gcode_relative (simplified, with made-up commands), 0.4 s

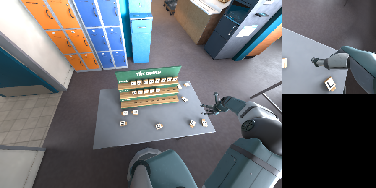R 547 338 86, -47 35 -81, 69 -43 -59, 0, tips 66 33 115, 20 42 64, 4 52 124. Base. Head 70 58. Camera -36 238 828, 18 50 -84, 94 -34 0

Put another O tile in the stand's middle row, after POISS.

G91 G1 X9.6 Y-5.4 Z-5.4 A-1.0 B1.7 C-2.6 S0.0
